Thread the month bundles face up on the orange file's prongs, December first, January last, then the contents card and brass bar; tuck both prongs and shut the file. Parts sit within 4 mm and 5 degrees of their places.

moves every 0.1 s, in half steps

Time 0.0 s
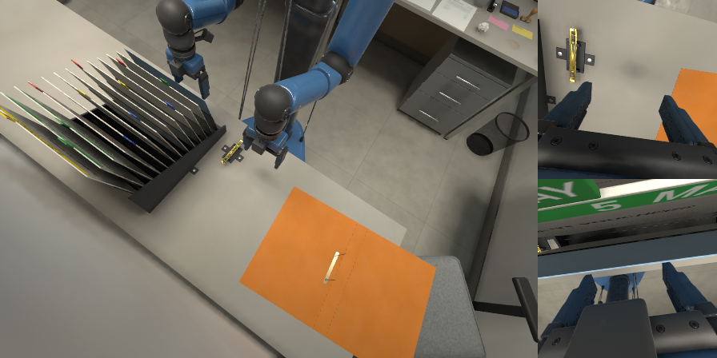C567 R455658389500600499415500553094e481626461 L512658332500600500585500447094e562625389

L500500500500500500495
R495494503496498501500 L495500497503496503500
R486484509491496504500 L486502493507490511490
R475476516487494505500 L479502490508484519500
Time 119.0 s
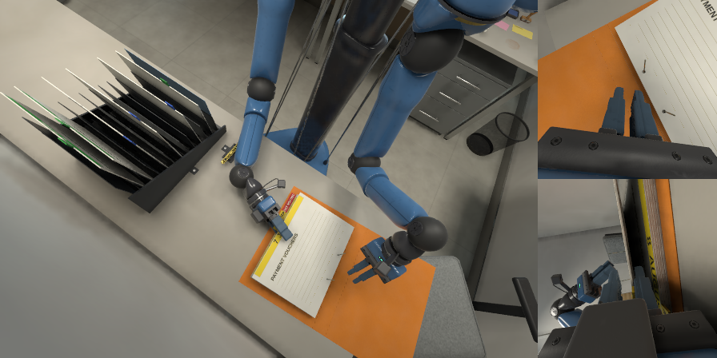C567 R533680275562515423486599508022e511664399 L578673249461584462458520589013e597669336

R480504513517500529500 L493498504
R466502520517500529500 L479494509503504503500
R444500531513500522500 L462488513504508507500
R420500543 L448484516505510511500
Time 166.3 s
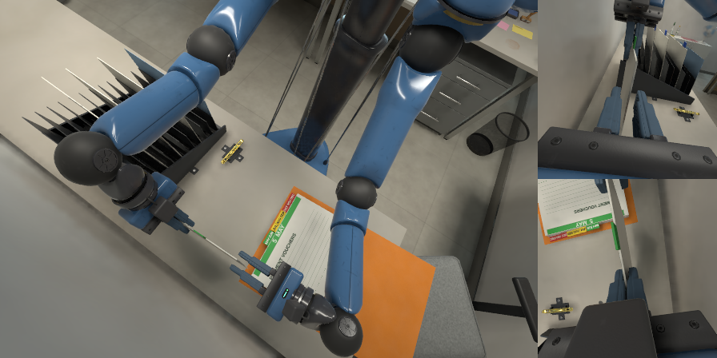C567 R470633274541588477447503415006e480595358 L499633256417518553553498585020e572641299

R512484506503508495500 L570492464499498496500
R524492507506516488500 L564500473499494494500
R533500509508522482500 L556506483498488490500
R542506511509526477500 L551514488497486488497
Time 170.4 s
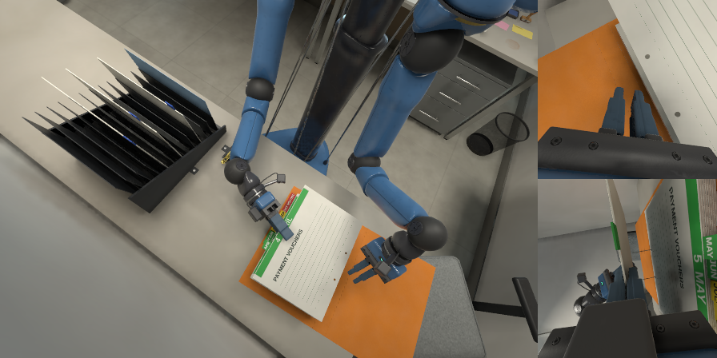C567 R532665273563512423489599506006e510663397 L578673249461584462458520588013e597670337

R504508499
R500516500
R498528500
R500538500
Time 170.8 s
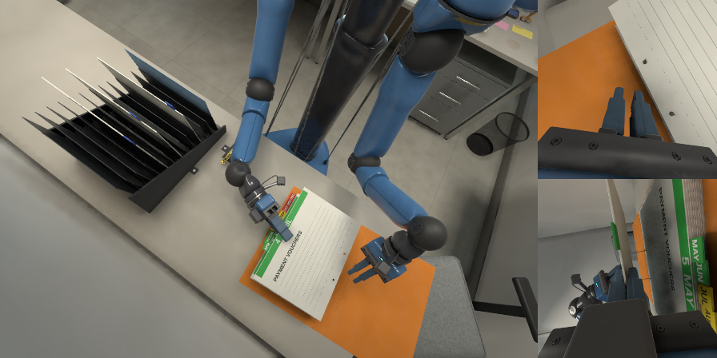C567 R532670273563512423489599506006e510663396 L578673249461584462458520588013e597670337

R500542502
R500538502
R500530502
R500518500500500502500
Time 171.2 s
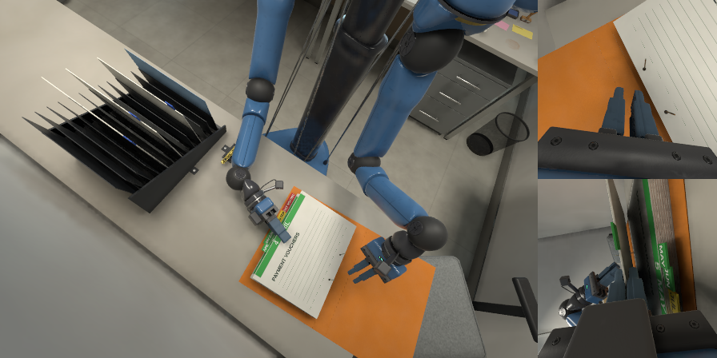C567 R532678273563512423489599506006e510662396 L578673249461584462458520588013e597670337

R500508500
hold
hold
R500498500500500498516
hold
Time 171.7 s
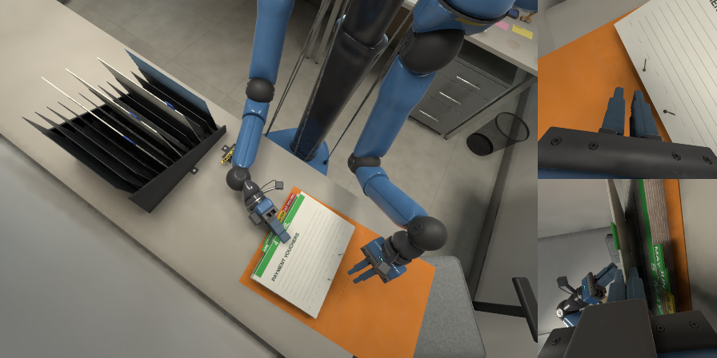C567 R532678273563512424489599507006e510662396 L578673249461584462458520588013e597670337

R500498502500500500500
hold
hold
R500500500
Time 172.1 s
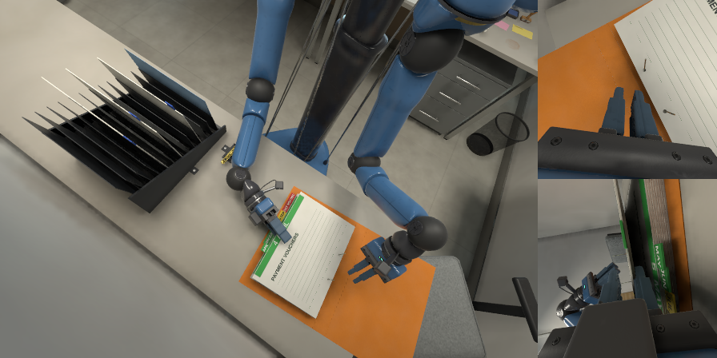C567 R532678273563513424489599507022e510662396 L578673249461584462458520588013e597670337

R500500500502500502500
R498502500507498513500
R497504503514498526500
R489504507517500531500
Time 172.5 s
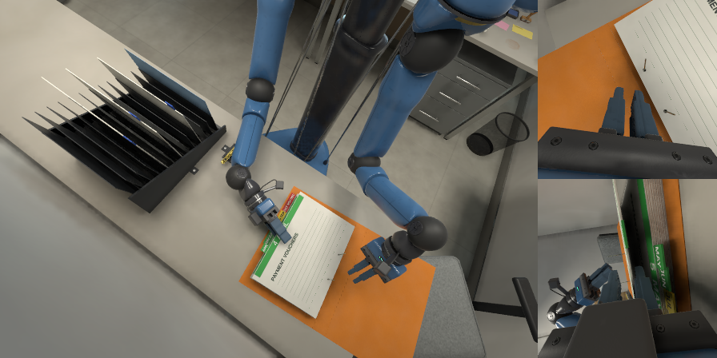C567 R532679273562523425479597512022e510662396 L578673249461584462458520588013e597670337

R478502513515500529500 L498498502
R447502529510500516500 L485496507503502503500
R420500543503500505500 L469492515504506507500
R421496541499494506500 L454488525504510509500
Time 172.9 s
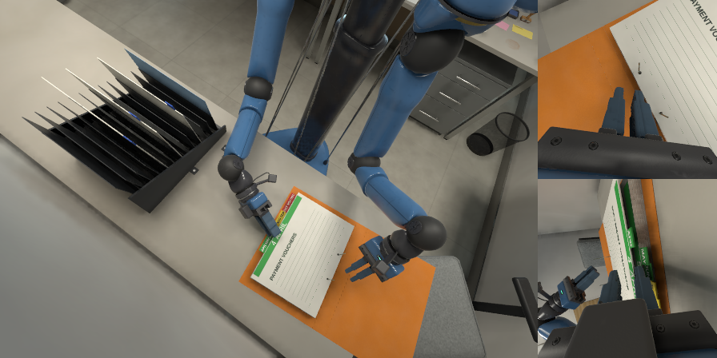C567 R521679279558537427466592520022e508664399 L575672251458583464459518589013e597670337

R439490528498488511500 L444486531505512513500
R458488514497484515500 L436484533506516517500
R470486503496480519500 L430480536506518519500
R480480494495476522500 L423478542507518521500
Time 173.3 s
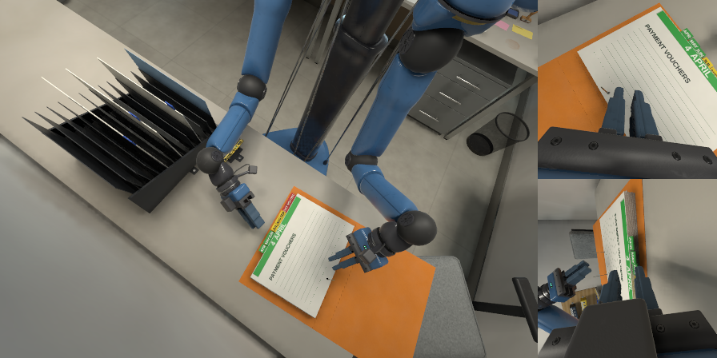C567 R511677283561542433454588513022e502662397 L561669258445579473468509594013e595670338

R485476489495474524500 L418476545509518521500
R490472484496474526500 L413472549509520521500
R491468479496474528500 L411470551509522522500
R492462475496472526500 L410472554510524524500
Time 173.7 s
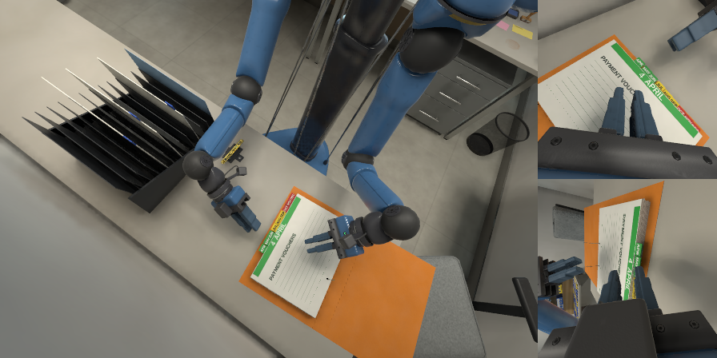C567 R508671280564553444437577500022e498654386 L542663269430571488482499598013e592670339

R490458474496472526500 L410470554510524524500
R485452473494472526500 L410470554510522524500
R479448472494472526500 L408468554510522526500
R468442475493472524500 L406468556512524526500
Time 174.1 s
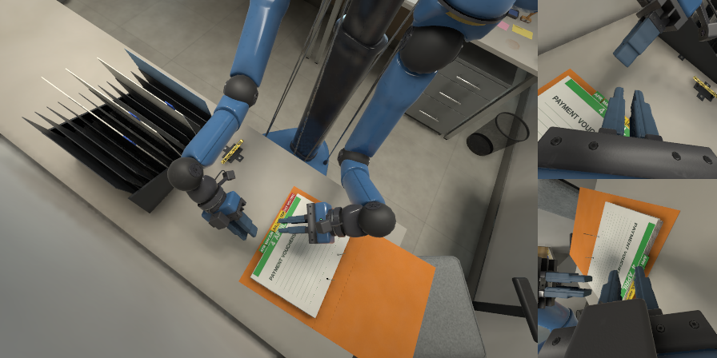C567 R504661274564563456425563482022e494640373 L522656282418557506500489599013e588670340

R458438477493472524500 L406468554510524524500
R448436481493472522500 L408468554510522524500
R442432487490470521500 L410468554510522524500
R433430493488470521500 L412468553510522524500
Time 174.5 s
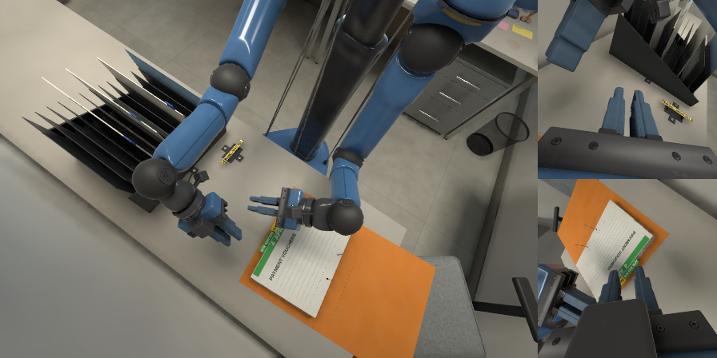C567 R494647270561572466422548461022e487620363 L502650294412541525520483597013e583669339

R428428498489472523500 L412468553510522524500
R430432506487472524500 L414470553509520522500
R430434510485472522500 L417472550507518523500
R434438515485474522500 L419474547507518521500
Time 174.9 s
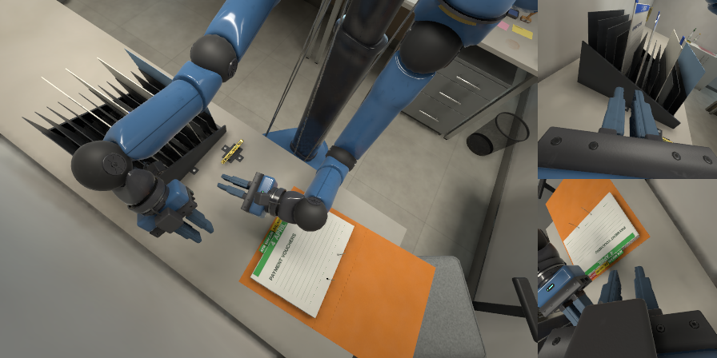C567 R478632271555579472426530440022e480598359 L483643306412523541538481591013e576668338

R437442521485476522500 L422474547508518519500
R441448522486476522500 L426478546508516517500
R445452521486476520500 L430482543506512515500
R453458519488478517500 L437484539503510514500
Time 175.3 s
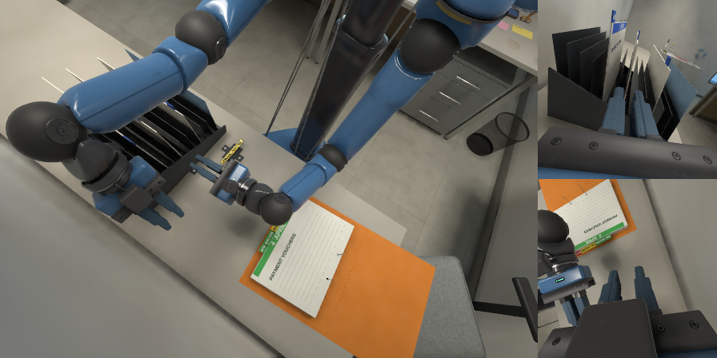C567 R465620276547584472435512425022e475589360 L467638317416510553551482584013e568665337

R459466518489482515500 L443488536502508510500
R467472516491486512500 L452494532
R474480512492488510500 L461500525
R487488507 L477502516500500500500
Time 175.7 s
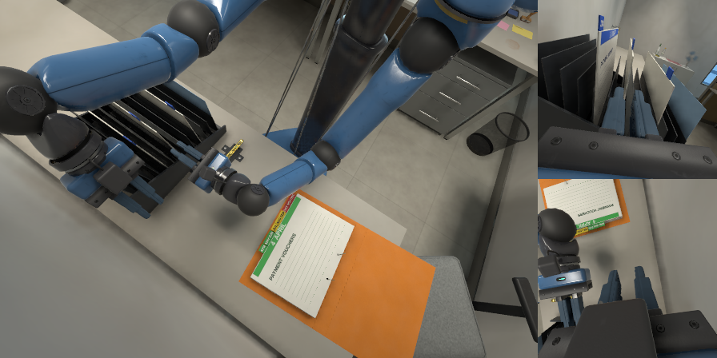C567 R457614279542586471444500417022e472586362 L456637324418506556555483582013e562663338

R496496501498498502500
hold
R502500500
hold
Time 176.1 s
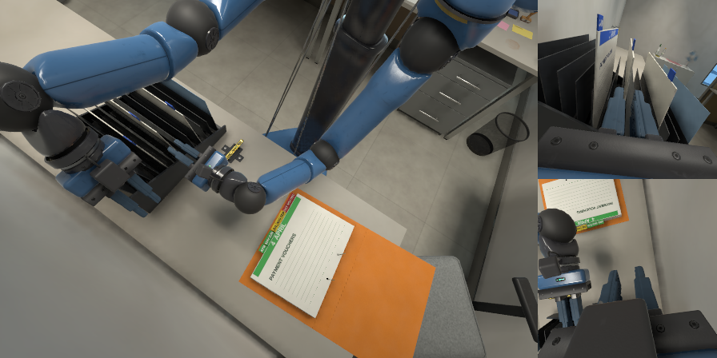C567 R456614279541586471445499416022e472585362 L455637324418505556555483582013e562663338

L497498503
L482500512
L465502525
L450502534
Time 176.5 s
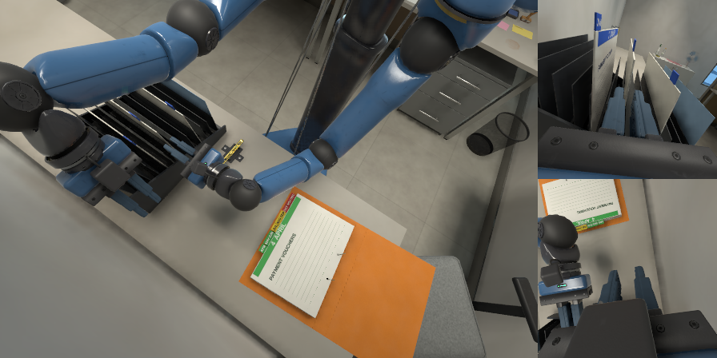C567 R456614279541586471445499417022e472586362 L451637327418505556555483582013e560662338

L443502538
L446502535
L461502527
L479500515
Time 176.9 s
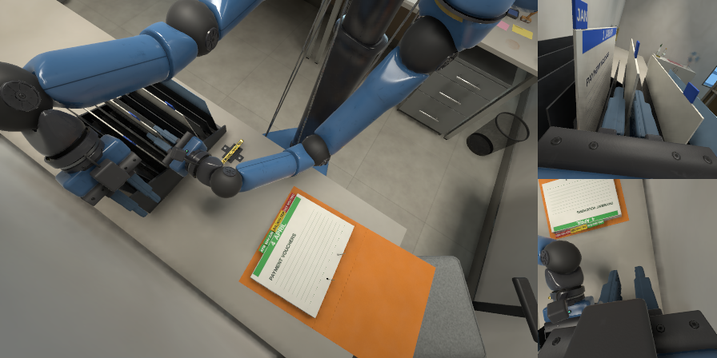C567 R456614279541586471445499417022e472586362 L440638335418505557555483582013e554660340

hold
hold
L502500500500500500487
hold
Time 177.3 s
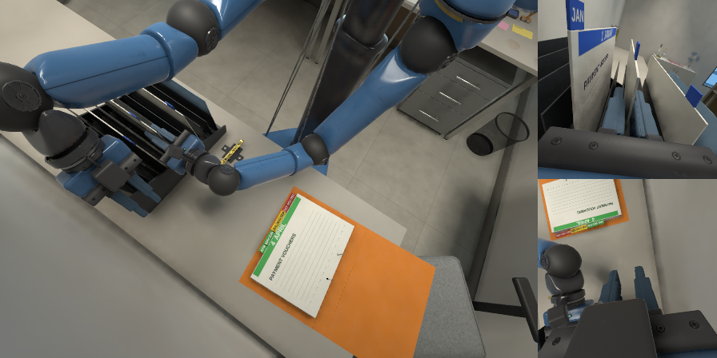C567 R456614279541586471445499417022e472586362 L439638335418505556555483582013e553660340

hold
hold
hold
hold
L500496500
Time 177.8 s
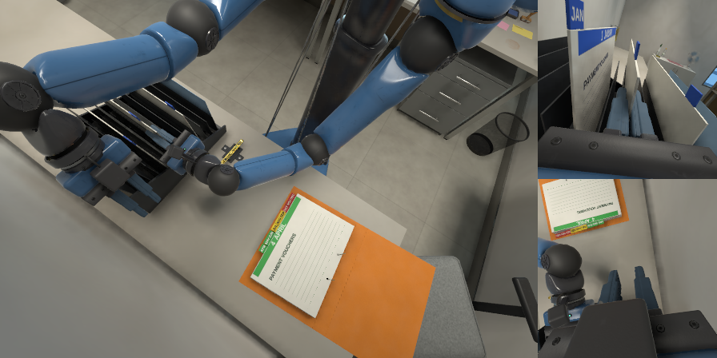C567 R456614279541586471445499417022e472586362 L439638335418505557555483582007e553660340

L500480498
L499462496
L497442495
L497432495
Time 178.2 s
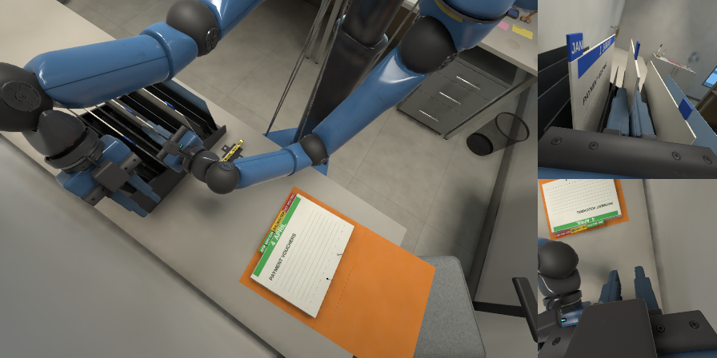C567 R456614279541586471445499417022e472586362 L439631334418506557555483582006e551658339

L500444498
L500464500503500503500
L500484500
hold
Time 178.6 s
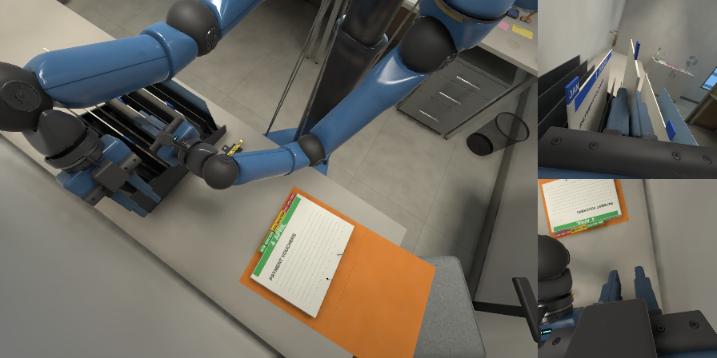C567 R456614279541586471445499417022e472586362 L438623334418505557555482582006e548655337

hold
L525498484
L552498468
L574498454
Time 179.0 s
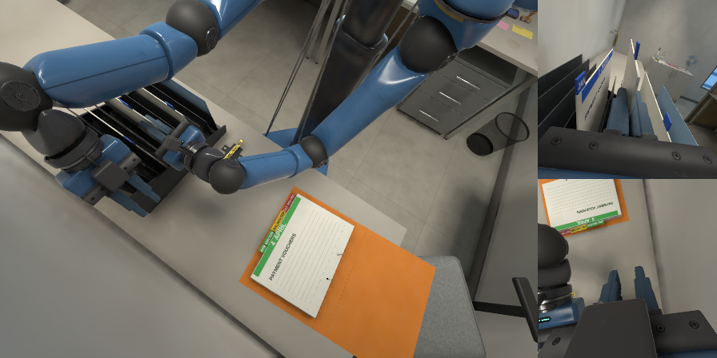C567 R456614279541586471445499417022e471586362 L444623330418505556555482582006e551657336

L586498445
L591498442
L593498442
L591500442500500500500
